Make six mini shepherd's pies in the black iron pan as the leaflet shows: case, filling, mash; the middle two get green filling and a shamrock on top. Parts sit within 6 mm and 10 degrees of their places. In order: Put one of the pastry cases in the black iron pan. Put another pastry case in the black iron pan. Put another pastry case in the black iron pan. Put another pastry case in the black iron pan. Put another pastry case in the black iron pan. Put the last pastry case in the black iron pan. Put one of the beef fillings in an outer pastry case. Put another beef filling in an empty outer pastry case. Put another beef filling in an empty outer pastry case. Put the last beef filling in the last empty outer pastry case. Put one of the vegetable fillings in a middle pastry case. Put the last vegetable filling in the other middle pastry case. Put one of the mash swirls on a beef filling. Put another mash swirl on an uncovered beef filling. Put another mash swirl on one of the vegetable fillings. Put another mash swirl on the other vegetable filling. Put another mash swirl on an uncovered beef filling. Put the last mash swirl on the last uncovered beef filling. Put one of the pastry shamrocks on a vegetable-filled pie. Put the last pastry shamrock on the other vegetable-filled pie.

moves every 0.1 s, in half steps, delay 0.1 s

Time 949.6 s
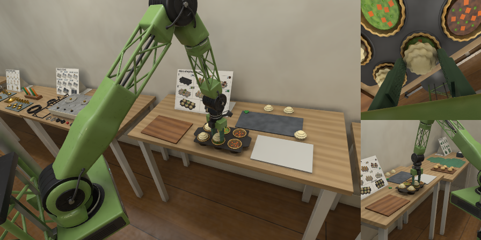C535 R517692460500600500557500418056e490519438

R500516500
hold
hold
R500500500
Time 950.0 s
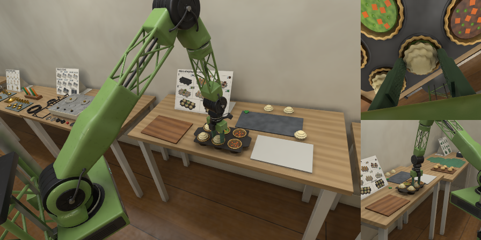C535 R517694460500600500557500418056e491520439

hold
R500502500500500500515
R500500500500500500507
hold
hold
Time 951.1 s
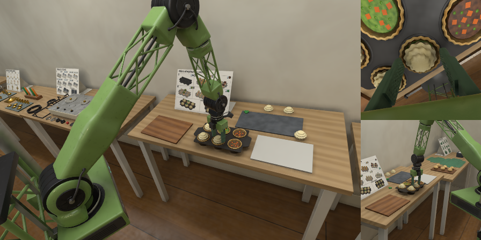C535 R519690460500600500557500418063e490517437

R585474496
R603488496
R605494495500502500500
R605498495
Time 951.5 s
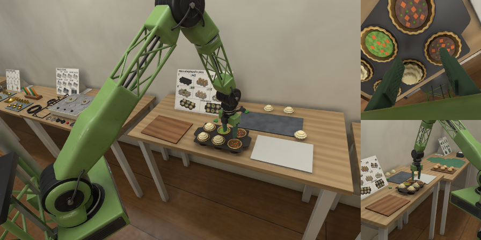C535 R539686459499600500557500418063e497519430

R607502495
R606502496
R606500496
R603500496
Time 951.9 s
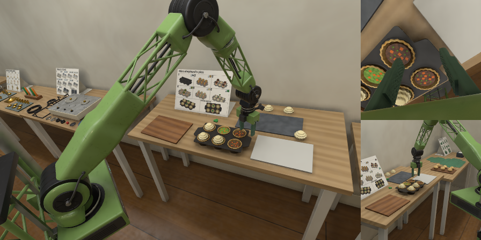C535 R562686458499600500556500417063e506527425

R605500495
R606500496500502497500
R606500496
R606500496
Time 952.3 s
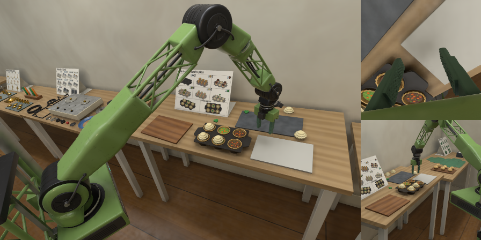C535 R585686457500600500556500417063e515537421

R606500496
R605502495
R603502496
R606502496500502500500
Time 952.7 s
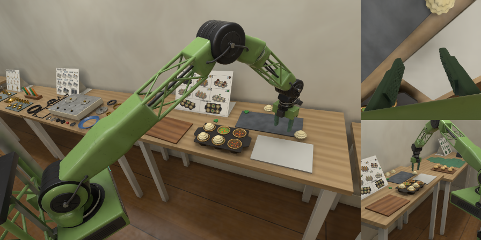C535 R607686457500600500556500417063e525552418

R602504495
R583514497
R559520497
R531516499
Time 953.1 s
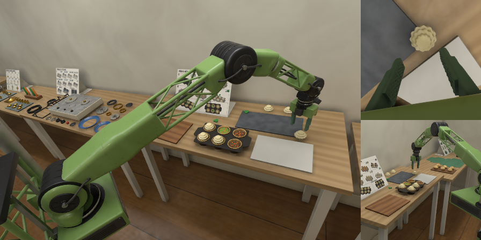C535 R625688456499600500555500416063e533569416

hold
hold
hold
hold
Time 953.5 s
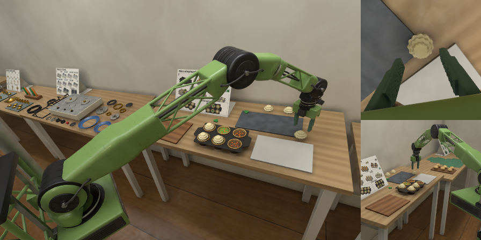C535 R626689456500600500555500416063e533570416

hold
R501528501500500500507
R501554501
R501560501
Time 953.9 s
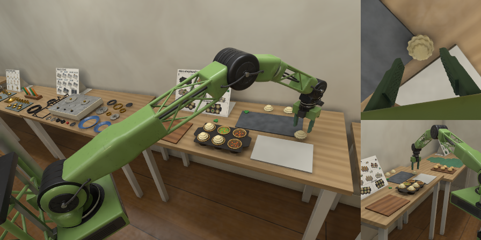C535 R627695456500600500555500416070e534575416

R500540500
R500528500
R500522500
R500512500
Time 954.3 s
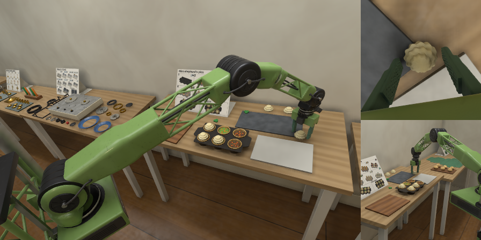C535 R627702456500600500555500416070e535579417

hold
hold
R499500501500500500478
hold
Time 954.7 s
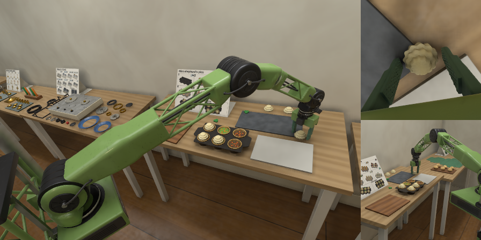C535 R627702456500600500555500416068e535580417

R500500500
hold
hold
hold
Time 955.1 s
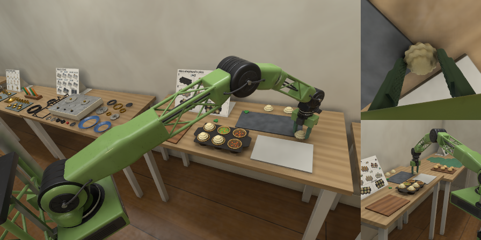C535 R627702456500600500555500416055e535580417

R497488500
R490468502500500500490
R468456509
R433458517
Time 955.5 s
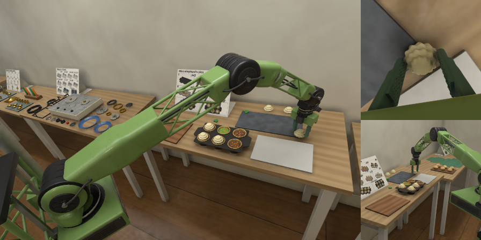C535 R624697457500600500555500416055e533573417

R405470524
R395480526
R392488526500498500500
R394492525
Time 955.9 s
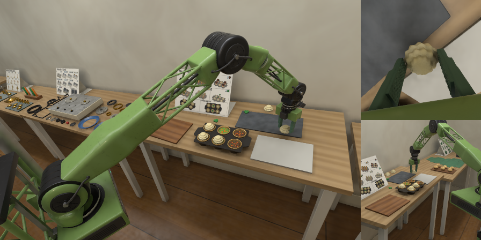C535 R602692462501600500555500417055e523554422

R392490526
R395492526
R394492528
R395490526
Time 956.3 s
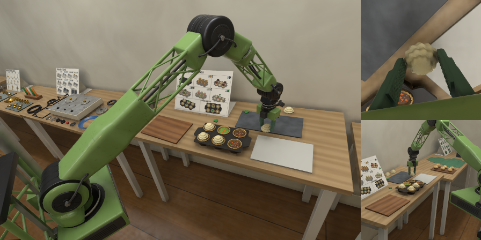C535 R579691468501600500556500417055e513541429

R394490528
R394492525
R392490526
R394490528
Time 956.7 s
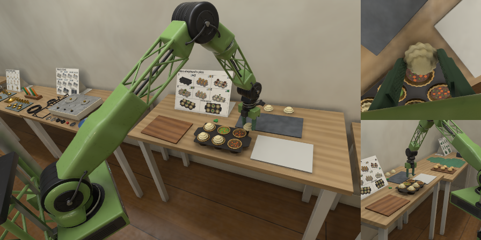C535 R556689473501600500556500417055e502530435

R395492526499498501500
R395492526
R406498523
R426510519
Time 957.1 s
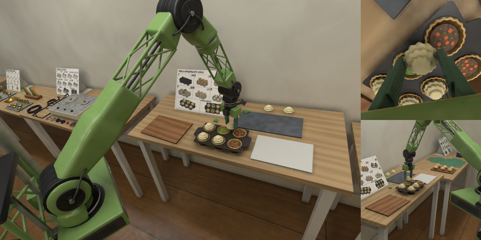C535 R534687479501600500556499417055e491523443

R455516513
R480510504
hold
hold
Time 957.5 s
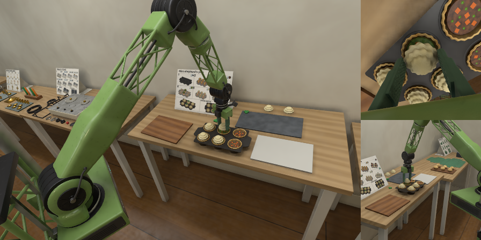C535 R528690480500600500556499417055e488524445

hold
R501512501
R501524501500498500500
R501526501
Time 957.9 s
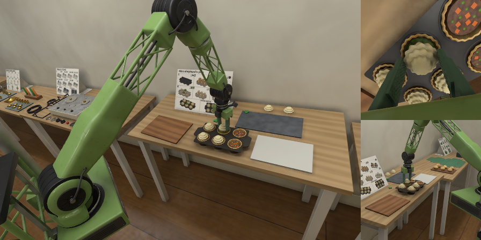C535 R529692480500600500557500418055e489526446

R500516500
R500508500
hold
hold
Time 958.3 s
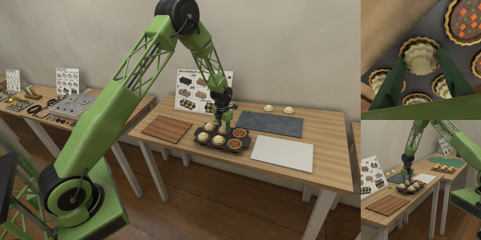C535 R529695480500600500557500418055e490527447

hold
R500498500500500500514
R500500500500500500508
hold
R500500500
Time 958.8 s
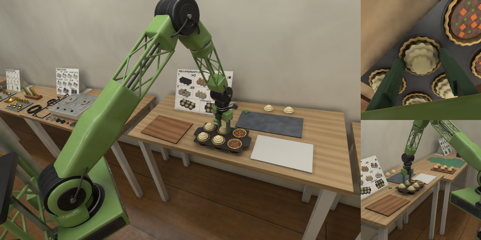C535 R529694480500600500557500418063e490527447

hold
hold
R506488500
R516466501500502500500
R543458501500508500500
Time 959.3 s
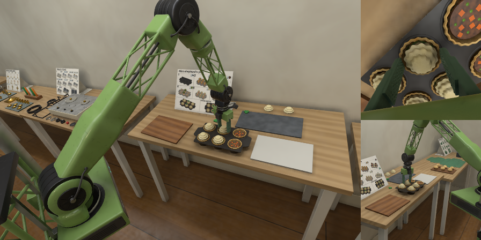C535 R530691480500600500557500417063e490525445

R579468502500512500500
R606482502501514501500
R613486503501514501500
R613486503500514500500
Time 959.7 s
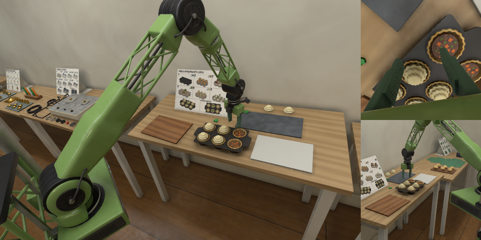C535 R550686481500600500548500412063e497528440

R613488503499514499500
R612488502500514500500
R613486503501514499500
R613486503501514499500
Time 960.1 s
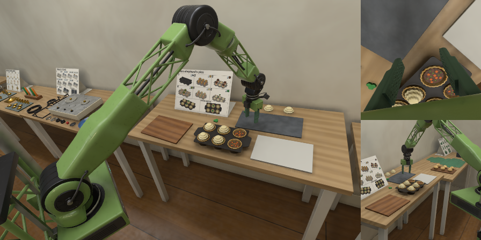C535 R575683482499600500539500408063e507538436

R612488505500514497500
R602490504500512497500
R585490502500510500500
R555492502500508500500
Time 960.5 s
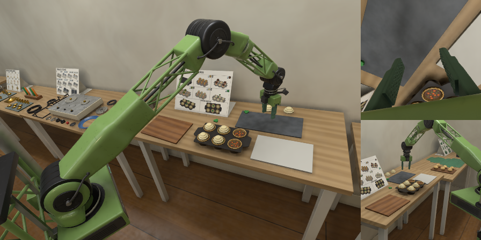C535 R596680482499600500530500405063e516550433

R526498502
hold
hold
hold
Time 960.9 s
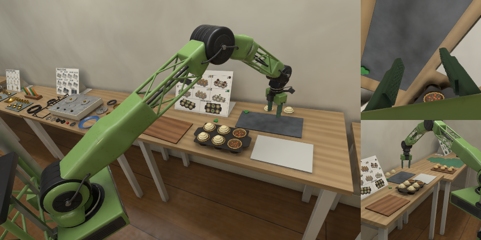C535 R599680482500600500529500404063e517553433

B501498502
B505490509
B512480518
B519469527
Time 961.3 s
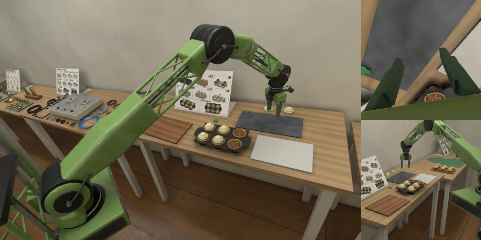C535 R599679486500600500531500405063e519552434

B523459535
B526451542
B528445547
B528442549
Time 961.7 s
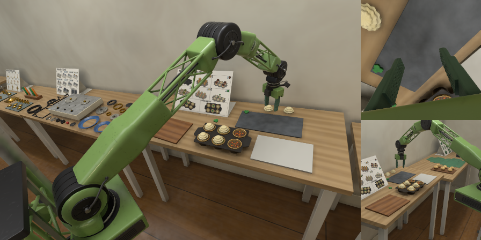C535 R601680501500600500542500409063e526552440

B525440549
B522441548
B519445545
B514452539
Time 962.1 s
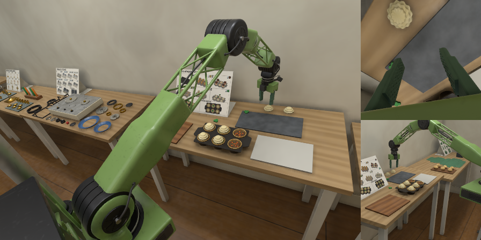C535 R598680517500600500555500416063e533552446

B510461531
B507471523
B504482514
hold
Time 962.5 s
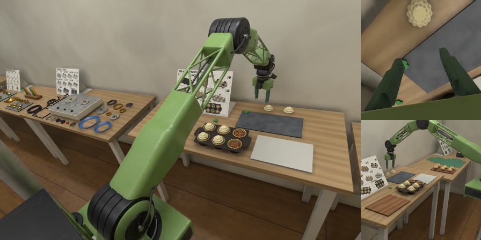C535 R595680523500600499561500421063e536552447

hold
hold
hold
hold
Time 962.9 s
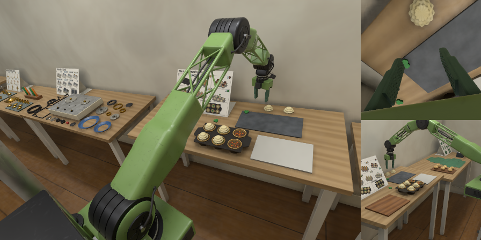C535 R595680523500600500561500421063e535552447

hold
R520510508500500500507
R541520515
R561536523
R565540527
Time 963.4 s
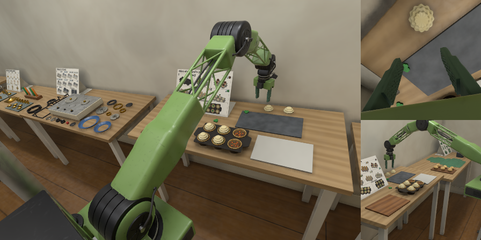C535 R601682525500600499561500421070e540562449

R554542522
R537540515
R519522506
R508508503
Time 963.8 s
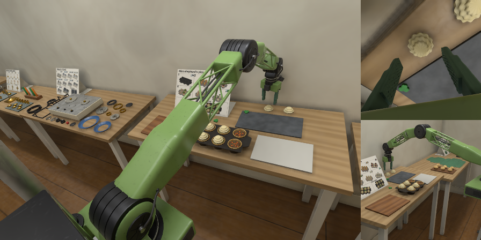C535 R611690529500600499561500421070e545576450

hold
R500500500
R498506501
R495526498500496500500
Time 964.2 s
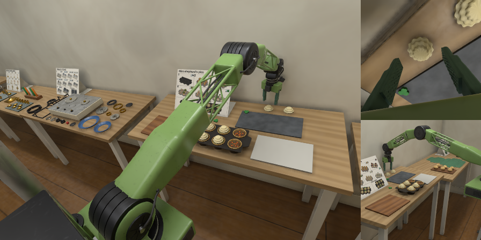C535 R611691529500600500561500421070e545577450

R491548496500492500500
R494554496500492500500
R497542499
R500530500
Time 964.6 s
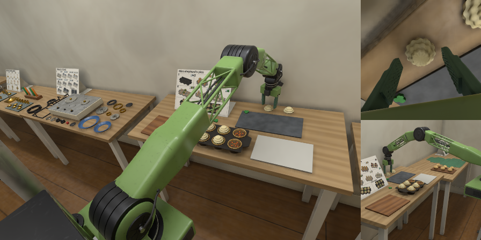C535 R610700529500600500564500424070e545582451

R500522500
R500512500
hold
hold
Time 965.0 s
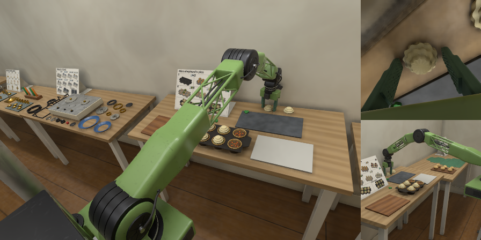C535 R610704529500600500564500424070e546584452

hold
R500500500500500500478
hold
hold
hold
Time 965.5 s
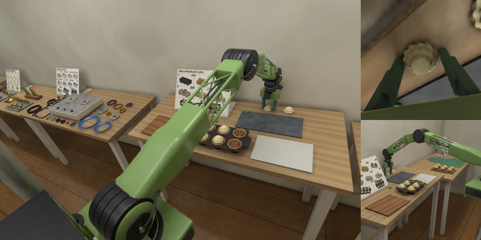C535 R610704529500600500564500424056e546584452

hold
hold
R498488496500502500490
R494470492
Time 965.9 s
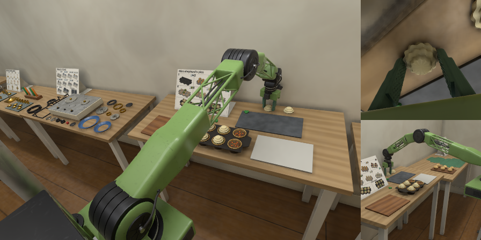C535 R610704529500600500564500423056e546583452

R476460474
R451466448
R434476428500502500500
R429480422
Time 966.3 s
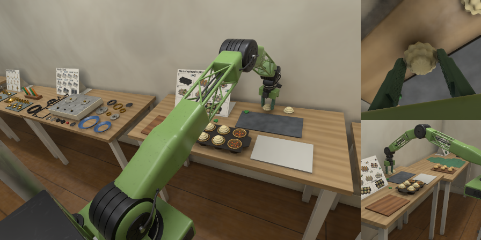C535 R603697521501600500564500423055e542564448

R429484422498502501500
R429484422498504501500
R429484422
R429484422499502503500
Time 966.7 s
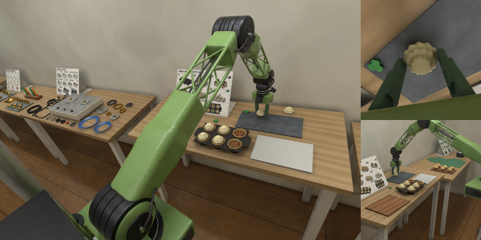C535 R588694504501600500562500421055e536544442

R429484422499502503500
R429484422498502501500
R427484423498502501500
R428486424498502501500
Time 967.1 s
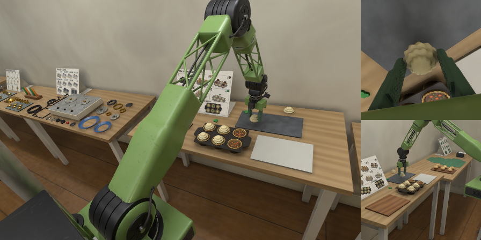C535 R572691487501600500561500420055e531530436

R430486424498504501500
R429484422
R429484422498502501500
R430484424
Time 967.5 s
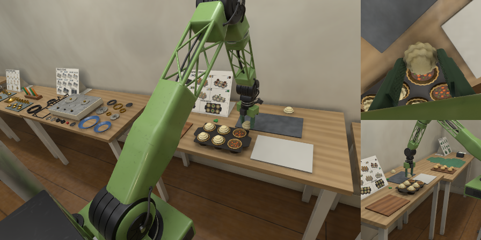C535 R557687471501600500559500419055e525518431

R430490424499502503500
R429494422499504503500
R439506432
R455522451500502500500
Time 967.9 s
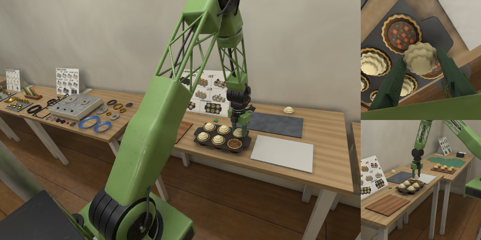C535 R542685454500600500557500418055e521512428

R475528472
R489516488
hold
hold
